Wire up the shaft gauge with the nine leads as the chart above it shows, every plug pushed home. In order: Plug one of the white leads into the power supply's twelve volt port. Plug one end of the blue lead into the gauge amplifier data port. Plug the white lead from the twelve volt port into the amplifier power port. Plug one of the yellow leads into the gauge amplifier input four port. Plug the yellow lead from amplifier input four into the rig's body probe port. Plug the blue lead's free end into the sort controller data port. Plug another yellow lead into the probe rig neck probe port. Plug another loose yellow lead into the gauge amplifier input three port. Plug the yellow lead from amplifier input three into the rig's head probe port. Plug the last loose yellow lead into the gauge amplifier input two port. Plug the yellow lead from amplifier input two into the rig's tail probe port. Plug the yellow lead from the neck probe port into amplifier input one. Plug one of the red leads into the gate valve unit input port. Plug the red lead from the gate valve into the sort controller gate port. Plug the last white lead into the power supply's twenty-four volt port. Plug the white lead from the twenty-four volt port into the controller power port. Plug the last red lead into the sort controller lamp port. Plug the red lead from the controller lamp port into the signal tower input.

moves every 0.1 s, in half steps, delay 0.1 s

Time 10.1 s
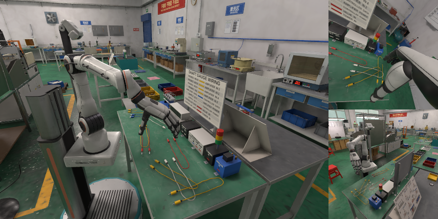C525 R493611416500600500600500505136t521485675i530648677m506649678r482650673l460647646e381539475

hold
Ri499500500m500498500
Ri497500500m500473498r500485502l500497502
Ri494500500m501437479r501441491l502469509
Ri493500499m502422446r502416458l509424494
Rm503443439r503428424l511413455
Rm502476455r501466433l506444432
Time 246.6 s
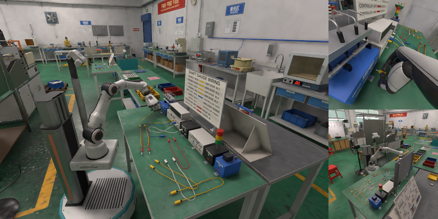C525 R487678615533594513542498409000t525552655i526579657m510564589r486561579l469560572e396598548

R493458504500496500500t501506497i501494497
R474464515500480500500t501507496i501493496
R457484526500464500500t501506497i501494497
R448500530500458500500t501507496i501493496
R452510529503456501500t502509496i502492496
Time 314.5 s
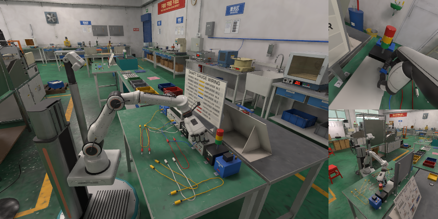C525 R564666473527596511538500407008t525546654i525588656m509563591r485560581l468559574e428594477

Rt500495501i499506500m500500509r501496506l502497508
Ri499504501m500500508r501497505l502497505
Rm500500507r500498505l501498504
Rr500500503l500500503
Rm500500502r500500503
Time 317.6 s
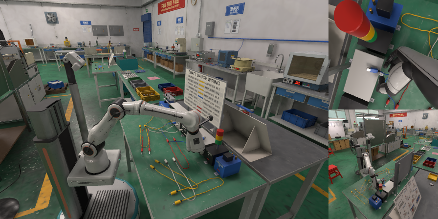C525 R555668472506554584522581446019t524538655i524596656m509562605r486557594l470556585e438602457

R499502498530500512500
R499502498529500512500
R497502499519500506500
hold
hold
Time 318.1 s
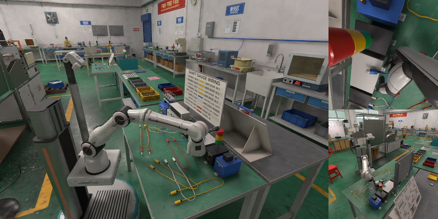C525 R555668473502535594514593465019t524538655i524596656m509562605r486557594l470556585e444607452

R498498501
hold
hold
R499498503
R497498504
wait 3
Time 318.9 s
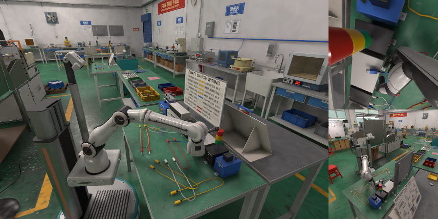C525 R555668473502535594514593466019t524538655i524596656m509562605r486557594l470556585e444607452

R498494505
R496488511
hold
hold
R499498498501500502500
Rt500502500i500497500
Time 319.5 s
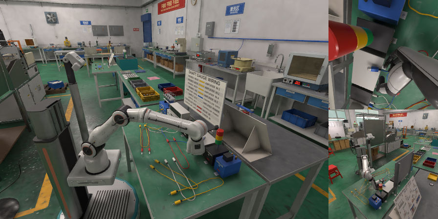C525 R554667474502535594514593465019t524538655i524596656m509562605r486557594l470556585e443607453

Rt500505500i500495500
hold
Rt501503500i501495500
Rt501502500i501495500
Ri501495500
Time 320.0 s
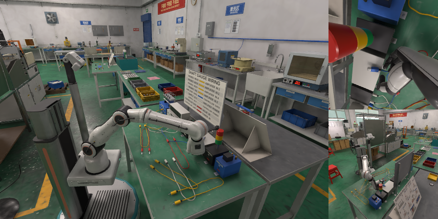C525 R555667474502534594513593466013t524543655i524591656m509562605r486557594l470556585e444607453

Rt500502500i500495500
Rt500503500i500495500
Rt499504500i500495500
Rt500504500i501495500
Rt500504500i501495500
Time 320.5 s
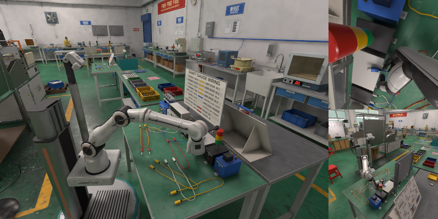C525 R555667474502534594513593466004t524547655i525583657m509562605r486557594l470556585e444607453

Rt500504500i500495500
Rt500504500i500495500
Rt500504500i500495500
Rt500504500i501494500
Rt500504500i501495499
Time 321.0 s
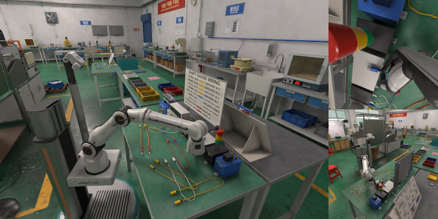C525 R555667474502534594513593466000t524552655i526577657m509561605r486557594l470556585e444607453

Rt500505499i501494498
Rt500506499
Rt500503498i500496498
Rt501508495i502492495m500500497r500500497l500500497
Rt502513493i503487492m500499495r500500496l501500496
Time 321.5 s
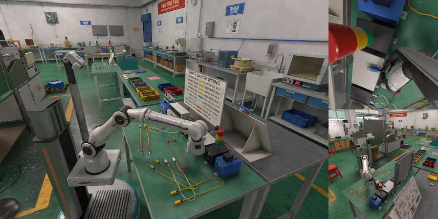C525 R555667474502534594513593466000t525554656i526575658m509561605r486557594l470556585e444607453

Rt502514493i503486492r500500496
Rt501511495i501489494m500500495r500500496l501501496
Rt500511494i500489493m500500495r500501496
R498498501t500508496i501492496r500501496l501501497
Rt500505498i501495498m500500496r500501496l500501497
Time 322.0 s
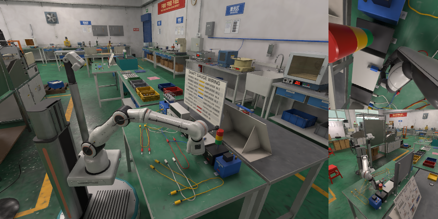C525 R555667474502534594513593466000t525556654i527572656m509561597r486557587l470557579e444607453

Rm500500496r500501496l500501497
Ri501495497m500500496r500501496l500501497
Rt500506497i501494497m500501496r500501496l500501497
Rl500501497
R498498501497500499500m500502498r499502498
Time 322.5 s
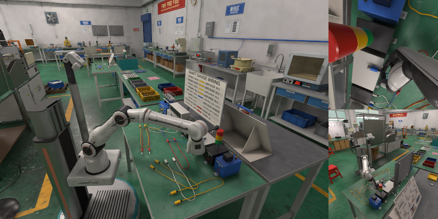C525 R555666474502534594513593466000t525556655i527573657m509562591r486559581l469559574e444607453

R498496501486500494500m500502498
R498492501474500488500r499502499
R496488502469500487500t500507497i501494496
R496490502469500487500t500508496i501492495
R498490501467500488500t501509496i502491495
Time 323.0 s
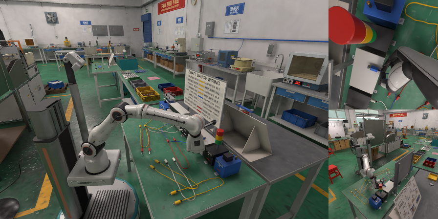C525 R555666474505551586520584449000t525556655i527573657m509564589r485561580l469559572e437600458

R498490501470500488500t501510495i502490494
R497494504480500492500t501512494i502489493
R498496501t501513494i502488493
Rt501511495i502490494
Rt500507497i501493496r500501499
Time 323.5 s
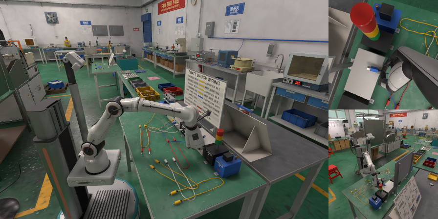C525 R555666474509565576526572436000t525557654i528573656m509564589r485561580l469559572e433597461

Rt500505498i500494497
hold
hold
hold
R494488492492508497500
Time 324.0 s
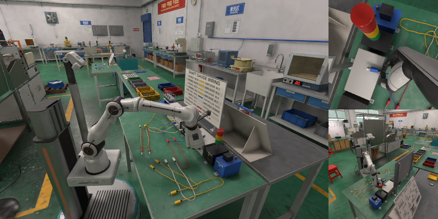C525 R555666474509565576526572436000t525556655i527573657m509564589r486561579l469559572e433597461

R487476484484518495500
R480462474476528492500t500506497
R477456467469534491500t500508496i501492495
R472456467468538494500t501509496i502491495
R468462467470542497500t501510495i502490494
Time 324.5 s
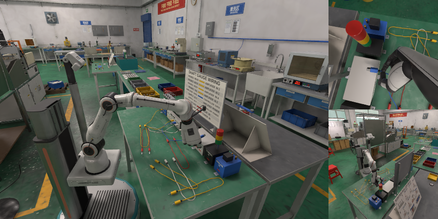C525 R552659467528577558513557419000t525556655i527573657m509564589r486561579l469559572e419589466

R464470464474544502500t501511494i502489493
R461472463477546503500t501512493i502487492
R456474462480548505500t501512494i503488493
R454476462481550507500
R453480461483552511500
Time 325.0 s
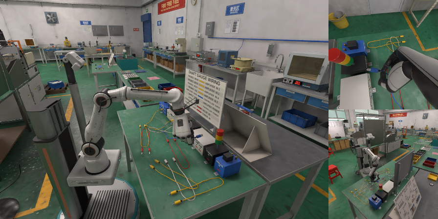C525 R542651455545586524475538411000t525557654i527573656m509564589r486561579l469559572e414587469

R450482463487552511500
R446486464490552512500
R445488467494548510500
R445496471497544508500
R443500475499544507500
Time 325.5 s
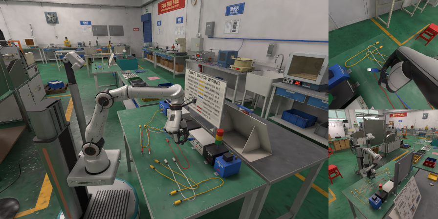C525 R530647445543590497438528427000t525557654i527573656m509564589r486561579l469559572e416588470

R438502484501542506500
R434504488502540504500
R432504494504538503500
R429506497504536503500
R431508501504534503500
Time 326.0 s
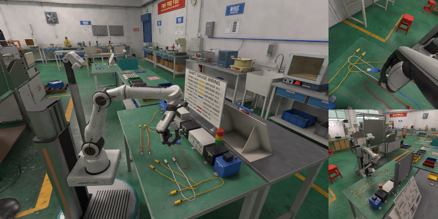C525 R513648440538591483415527456000t525557654i527573656m509564589r486561579l469559572e412586469

R432510503504532503500
R433512505503528501500
R434514506503526501500
R435516508503524501500
R440520510502520499500
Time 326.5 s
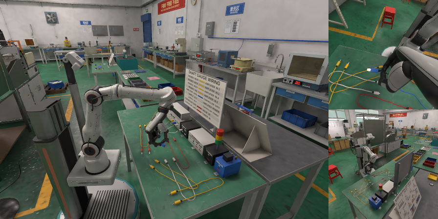C525 R493651441532591474406529483000t525557654i527573656m509564589r486561579l469559572e399583468

R445522512502518499500
R453522513502514499500
R463516512501510502500
R475510508501506502500
R488506504
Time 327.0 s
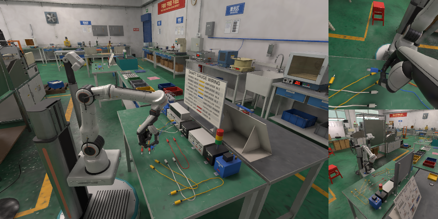C525 R481656444530590470405530496000t525557654i527573656m509564589r486561579l469559572e390582469

R496502500t501508496i502491495
Rt500505498i501494497
hold
hold
hold
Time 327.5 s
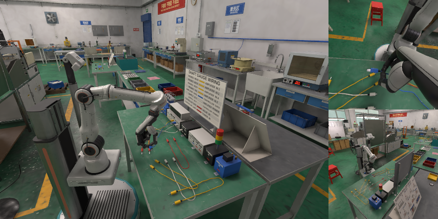C525 R480657444530591470405530496000t525556655i527573657m509564589r486561579l469559572e390582469

hold
R501498497
hold
hold
hold
hold
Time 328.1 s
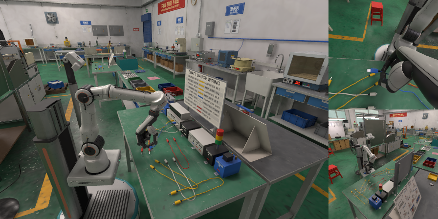C525 R480657444530591470405530496000t525556655i527573657m509564589r486561579l469559572e390582469

hold
R499500498
R500500496 B499501500
R502500495 B499503500
R502498495 B499504500
R501498493 B499504500
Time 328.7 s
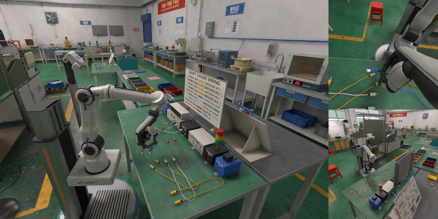C525 R480657444530591470405530496000t525556655i527573657m509564589r486561579l469559572e390582469

R502498490 B499504500
R504500489 B498505500
R504500489 B498505500
R503500487 B498506500
R505498484 B497507500
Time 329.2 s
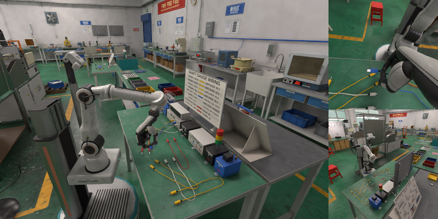C525 R480657444530591471405530496000t525556655i527573657m509564589r486561579l469559572e390582472

R506498486 B497508500
R505498484 B497509500
R506500481 B497509500
R506500481 B497509500
R508498480 B496510500
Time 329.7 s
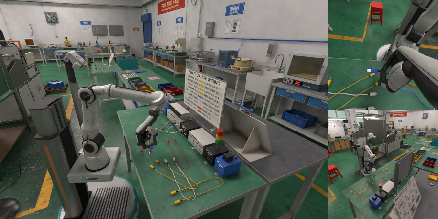C525 R480657444529591471405530496000t525556655i527573657m509564589r486561579l469559572e390582476

R509498478 B496511500
R507498479 B496511500
R509500478 B496512500
R508500476499500498500 B496513500
R508498476 B496513500
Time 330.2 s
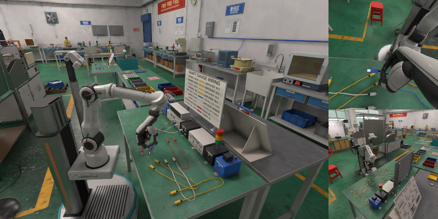C525 R480657444530591471405530496000t525556655i527573657m509564589r486561579l469559572e391582481

R510498475 B495513500
R511498472 B495513500
R510498470 B495514500
R511498472 B495515500
R511500472 B495515500
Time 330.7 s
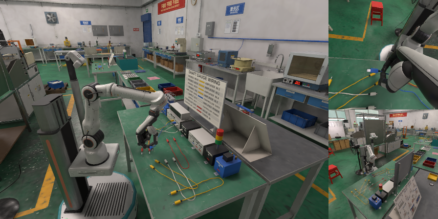C525 R480657444530591471405530497000t525556655i527573657m509564589r486561579l469559572e391583486

R512500470 B495515500
R512498470 B494515500
R512498470 B494516500
R510498470t500506497 B495516500
R511498468 B495516500
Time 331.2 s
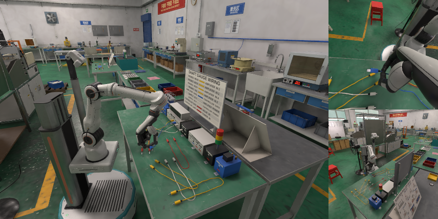C525 R480657444530591471405530497000t525556655i527573657m509564589r486561579l469559572e393584493

R511500468 B494516500
R512498470 B494516500
R512498470 B494516500
R513498469 B494517500
R512498470 B494517500
